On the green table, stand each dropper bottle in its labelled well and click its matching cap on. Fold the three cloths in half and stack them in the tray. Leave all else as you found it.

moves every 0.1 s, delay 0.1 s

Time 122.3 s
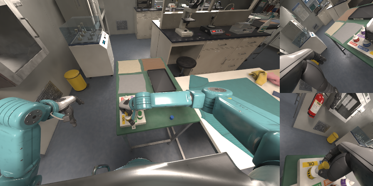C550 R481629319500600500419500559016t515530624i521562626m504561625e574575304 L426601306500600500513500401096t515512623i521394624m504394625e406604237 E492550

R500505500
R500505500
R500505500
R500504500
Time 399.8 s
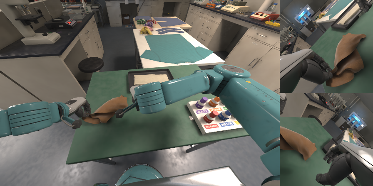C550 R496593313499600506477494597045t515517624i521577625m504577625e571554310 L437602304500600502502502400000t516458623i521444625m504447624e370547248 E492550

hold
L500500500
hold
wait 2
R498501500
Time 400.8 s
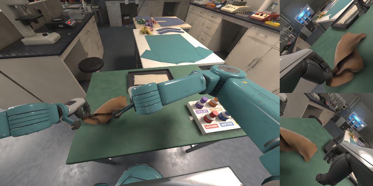C550 R493595314499600505477495597045t515517624i521577625m504577625e569555310 L436602304500600502502502400000t516458623i521444625m504447624e370547247 E492550

R483507504499499500500
R482508504
R481509504499499500500
R481509504
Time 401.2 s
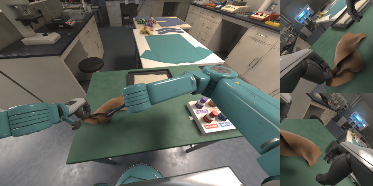C550 R486598316499600504476496597045t515517624i521577625m504577625e563556310 L436603304500600502502502400000t516458623i521444625m504447624e370547247 E492550

R482510504
R484513503
R487516502
R491518501
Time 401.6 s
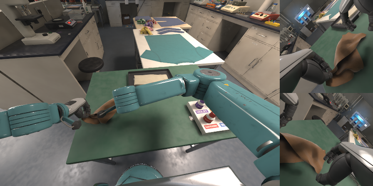C550 R479603317500600503476497597045t515517624i521577625m504577625e557559309 L436603304500600502502502400000t516458623i521444625m504447624e370547248 E492550

R493517501
R496515500
R499513500e499503499
R500509500
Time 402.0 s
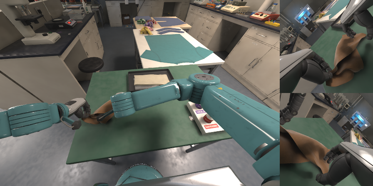C550 R477610317499600503476497597045t515517624i521577625m504577625e555562308 L436603304500600502502502400000t516458623i521444625m504447624e370547247 E492550

R500505500
R500502500
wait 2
R500500500
R500501500
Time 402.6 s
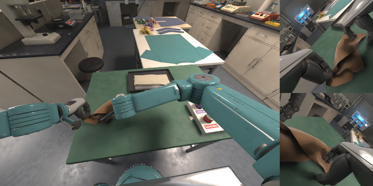C550 R477611317499600503476496597045t515517624i521577625m504577625e555562308 L436603304500600502502502400000t516458623i521444625m504447624e370547247 E492550

R500502500
R500502500
R500502500
hold
hold
Ri501500500
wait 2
Rt500505500i500495500m500495500
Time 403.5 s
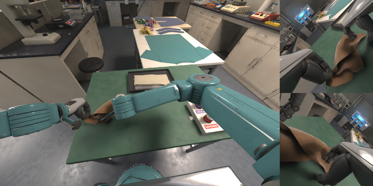C550 R477612317499600503476496597045t515517624i521576625m504577625e555562308 L436603304500600502502502400000t516458623i521444625m504447624e370547248 E492550

R500502501t500511500i500489500m500489500
R500502502t500512500i500488500m500488500
R500501503501500500500t500512500i500492500m500489500
R500501503t500504500i500494500m500495500
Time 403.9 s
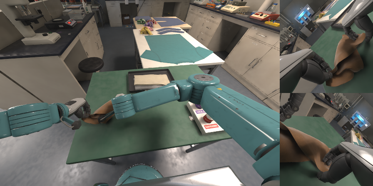C550 R477612318499600504476496597024t515527624i521566626m504566625e555562308 L436603304500600502502502400000t516458623i521444625m504447624e370547248 E492550

R500502502502500500500t500504500m500497500
R500501502t500503499i500497499
R500502502502500500500t501511497i499494498m500497499
R500502503502500500500t501517495i499490497m500494498
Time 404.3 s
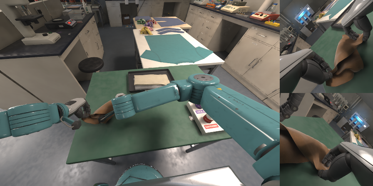C550 R477612319499600506476494597016t515531624i521561625m504562625e555562308 L436603304500600502502502400000t516458623i521444625m504447624e370547247 E492550

R500501502502500500500t501516495i499491497
R500500502502500500500i500493498m500496499
R499501502502500500500t501505499i500496499
R499501501502500500500t501501500i500499500m500499500
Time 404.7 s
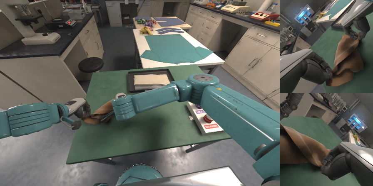C550 R477612320499600509476491597001t515540621i521555623m504557624e555562308 L436603304500600502502502400000t516458623i521444625m504447624e370547247 E492550

R500501501t500499501m500500501
Rt500497502i500500501
Rt500496502i500501501
hold
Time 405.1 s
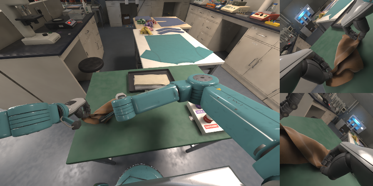C550 R477612320499599510476490596003t515538623i521555624m504557624e555562308 L436603304500600502502502400000t516458623i521444625m504447624e370547247 E492550

hold
Rt500499500
Rt501503499i500498499m500498500
Rt501506499i500496499
hold
Rt501505498i500496499m500498499
Rt501506498i500495499m500497499
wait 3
R500500500 L500499501
R500498500t501507498 L500497501
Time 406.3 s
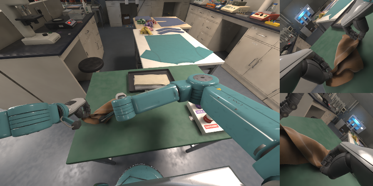C550 R477612320499599510476490596001t515539623i521554625m504555624e555562308 L436603304500600502502502400000t516458623i521444625m504447624e370547248 E492550

R500493500 L500494502
R501488500499500500500m500497499 L500491502
R501483501i499495498 L501488503
R502481501499501500500 L501486505500499500500
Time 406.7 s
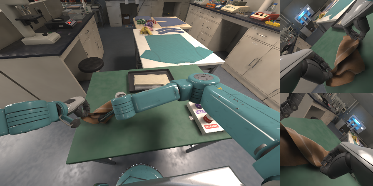C550 R477608320499600509476491597000t516539623i521554625m504555624e555560309 L436600305500600502502502400000t516458623i521444625m504447624e370546248 E492550

R503478501 L501485506
R504478501499499500500t501507498i500495498 L501485507501498500500
R505478502499498500500e506485504 L502484507502498500500
R505478502499498500500 L503485507502498501500
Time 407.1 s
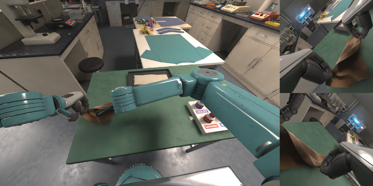C550 R478599321499600508475492597000t515539623i521554625m504554624e557556310 L437593308500600503504503400000t516458623i521444625m504447624e371543251 E492550

R506477502499498500500 L503485508502498501500
R506478502500498500500 L503486508501498500500e504491510
R507479503500498500500 L504485508501498500500
R507479504499498500500 L504485508502498500500
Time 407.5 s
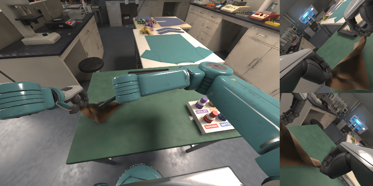C550 R481590321498600508473492596000t515539623i521554625m504555624e560551311 L438587311499600505507505400000t516458623i521444625m504447624e373540255 E492550

R509480504 L506485509502498500500
R511482504 L508486509
R512484506501500500500 L510486510501501501500
R513485507501501500500e512488500 L512486510
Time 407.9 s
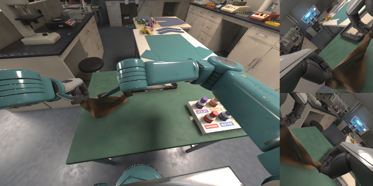C550 R485582323498600507471493595000t515539623i521554625m504555624e565547312 L441581314499600507509507401000t516458623i521444625m504447624e376538260 E492550

R514485507501502500500 L513487510501502500500
R515485508501502500500 L514486511502502500500
R516487508501502500500 L515486511502502500500
R516487509501502500500 L515486511501502500500
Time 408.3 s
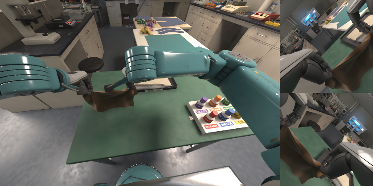C550 R491576326498600508473491596000t515539623i521554625m504555624e570543311 L447575319498600509506509401000t516458623i521444625m504447624e380535267 E492550

R516488508501502500500 L515488511501502500500
R516489508501502500500 L516489511501502500500
R517491509501502500500 L517491510501502500500
R519492509 L518492510
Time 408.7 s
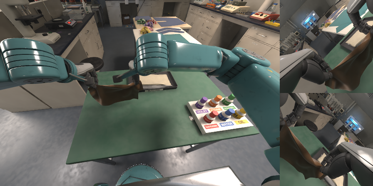C550 R498571330498599510476490597000t515539623i521554625m504555624e577541310 L453570324499599510503510401000t516458623i521444625m504447624e385533273 E492550

R519494509501500500500 L518495510501500500500
R520496509 L519496510502500500500e517494515
R520498509501500500500 L520498510
R521499510501501500500 L521498510
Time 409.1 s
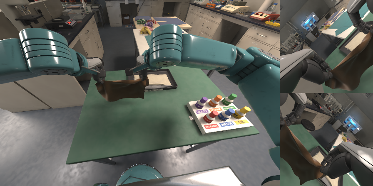C550 R506568333498599511476489597000t515539623i521554625m504555624e585541308 L461568328499599512502512401000t516458623i521444625m504447624e392531279 E492550

R520499510501501500500 L521499509501500500500
R519499509501500500500 L519499508502500500500
R516499507501500500500e519498492 L516499507
R513499506501500500500 L513499506
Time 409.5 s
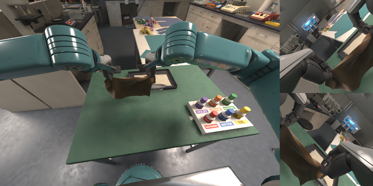C550 R514568337498599513477487596000t515539623i521554625m504555624e593541305 L469568331499599513502513401000t516458623i521444625m504447624e400531284 E492550

R509499504 L509500504
R505501502 L505500503
R502500501
R501500501
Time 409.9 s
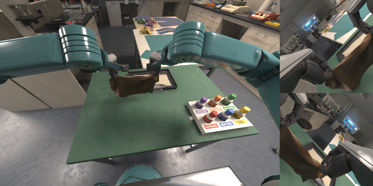C550 R517568339498599513477487596000t515539623i521554625m504555624e596541303 L473568333499599513502513401000t516458623i521444625m504447624e402531286 E492550

hold
L500500500
hold
hold
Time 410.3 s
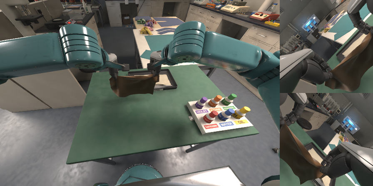C550 R517568339498599513477487596000t515539623i521554625m504555624e596541303 L473567333499599514502514401000t516458623i521444625m504447624e402531286 E492550

hold
hold
hold
hold
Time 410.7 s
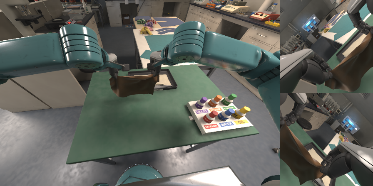C550 R517568339498599513477487596000t515539623i521554625m504555624e596541303 L473568333499599514502514401000t516458623i521444625m504447624e402531286 E492550

hold
hold
hold
R499500500501500500500 L499500501501500501500
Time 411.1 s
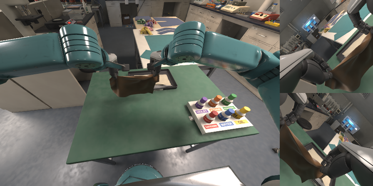C550 R517568339498599513477487596000t515539623i521554625m504555624e596541303 L473568333499599514502514401000t516458623i521444625m504447624e402531286 E492550

R499501501 L499501501
R498502503502500500500 L498502502502500500500
R497502504503500501500 L497503504503500500500
R496503505504500501500 L495504506504500501500
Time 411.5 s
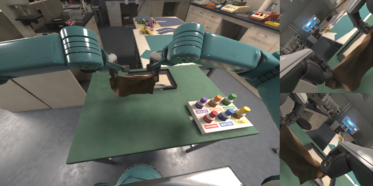C550 R517569340498599515477484596000t515539623i521554625m504555624e595542303 L472568334498599516502516401000t516458623i521444625m504447624e402532286 E492550

R495503506505500501500 L495504506505500501500
R495504508506500501500 L494505507506500501500
R494505508507500501500 L493505508506500501500
R494506508507500500500 L493506508506500501500
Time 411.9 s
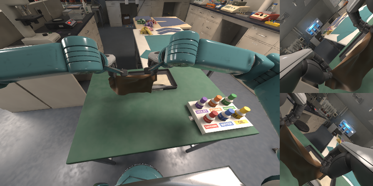C550 R515570343497597523478477595000t515539623i521554625m504555624e594544304 L470570337497597523502523403000t516458623i521444625m504447624e400534285 E492550

R494507507506500501500 L494508507506500501500
R494511506505500501500 L494512506505500500500
R494514504504500500500 L494514504504500500500
R495515502504500500500 L494516502504500501500e495507497
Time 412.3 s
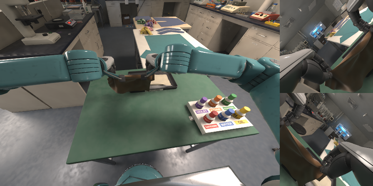C550 R512574346496595531478469592000t515539623i521554625m504555624e592547304 L467574340496595530502531405000t516458623i521444625m504447624e398537283 E492550

R496516499503500501500 L495516500
R497515495 L497514496
R499514492499500500500e500504499 L499513492
R501513490498500499500 L500513489498500499500
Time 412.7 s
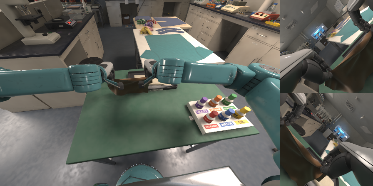C550 R511580345495594534478466591000t515539623i521554625m504555624e592551304 L465580339495594533501533406000t516458623i521444625m504447624e396540282 E492550

R502512488498500499500 L501513488
R502512487497500500500 L502512487497500500500
R502511486496500500500 L502512486496500500500
R502511486496500499500 L503511486496500500500
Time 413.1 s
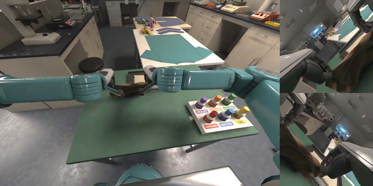C550 R511585340496595530478470593000t515539623i521554625m504555624e593553303 L466585334496595530502530405000t516458623i521444625m504447624e396543282 E492550

R502511486496500499500 L502511486496500499500
R502511486496500500500 L502510486496500499500
R502510486496500500500 L501510486496500500500e500502500
R502510486497500499500 L502510486496500500500e500502500
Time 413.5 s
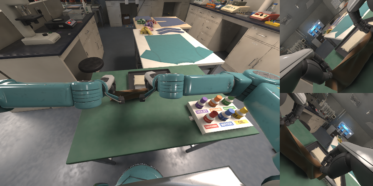C550 R512590334496597525478475594000t515539623i521554625m504555624e593555302 L467590328497597525502525403000t516458623i521444625m504447624e396545282 E492550

R502511486496500499500 L502511486497500499500e500504500
R502512486496500499500 L502511487497500499500
R502512487496500499500 L502512487496500500500
R502511487497500500500e501502498 L502511487496500500500
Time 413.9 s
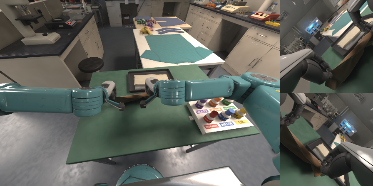C550 R513594328498598520477480595000t515539623i521554625m504555624e593558302 L467594322497598520502520402000t516458623i521444625m504447624e396547282 E492550

R502511486497500500500 L502512486496500500500
R502511487496500499500 L502512486496500499500
R502512487496500499500 L502512487496500499500
R502511487497500500500 L501511487497500500500
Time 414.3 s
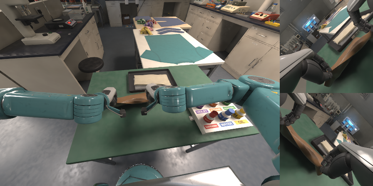C550 R514599322498599515477485596000t515539623i521554625m504555624e593560301 L468599316498599515502515401000t516458623i521444625m504447624e396550281 E492550

R502511486497500500500 L501511486497500500500
R502512486497500499500 L502511486497500499500
R501511487497500499500 L502511487497500499500
R502511487497500500500 L501511487
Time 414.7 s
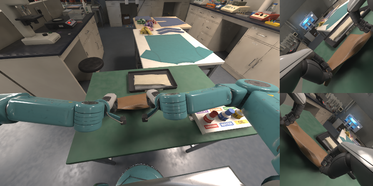C550 R514604316499599511477489597000t515539623i521554625m504555624e593563300 L469604310499599510502510401000t516458623i521444625m504447624e397553281 E492550

R502510488498500500500 L502510488498500500500
R502508490498500500500 L502508490e502503501
R501506492 L501506492499500500500
R501504494 L500504494499500500500
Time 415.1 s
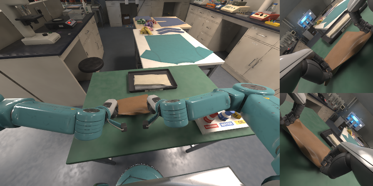C550 R515608311499600508477492597000t516539623i521554625m504555624e594565298 L469608306499600508502508400000t516458623i521444625m504447624e398555281 E492550

R500503496 L501503496
hold
hold
hold
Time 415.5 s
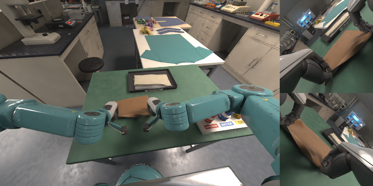C550 R515609310499600507477492597000t515539623i521554625m504555624e593566298 L470609304499600507502507400000t516458623i521444625m504447624e398556281 E492550

Lt500493498
Rt500501499i500501499m501502500 Lt500499499i500502499m500497500
Rt500491501i500511501m500511501 Lt499511501i500491500m500488501
Rt500483501i500517501m500516501 Lt499519501i500484500m500484501
Rt500483501i500516501m500515501 Lt499519501i500484500m500484501
hold
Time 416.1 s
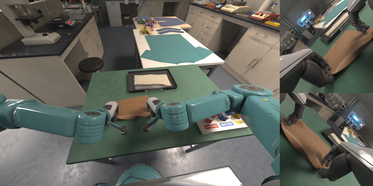C550 R515609310499600507477492597028t515526624i521569625m504569625e593566298 L470609304499600507502507400027t515474624i521431625m504432625e398556281 E492550

Lt500505500
hold
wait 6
R500499499t500495500i500506500m500506500 L500499500t500505500i500495500m500495500
R500497499t500493500i500507500m500507500 L500497499t500507500i500493500m500493500
